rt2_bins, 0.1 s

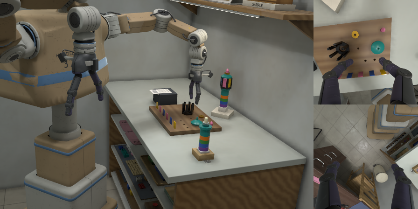R 313 -264 354, 0 0 -100, 0 100 0, 126, tips 0 -74 146, 0 74 147. L 347 568 139, 1 -1 -100, 64 -77 2, 64, tips 0 41 146, 0 -39 147. Base. Camera 907 -1039 701, -41 85 -34, 89 44 5

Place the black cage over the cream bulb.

0 128 128 128 128 128 128 0 128 128 128 128 128 128 120 143 124 128 128 126 126 128 128 128 128 128 128 128 128 128
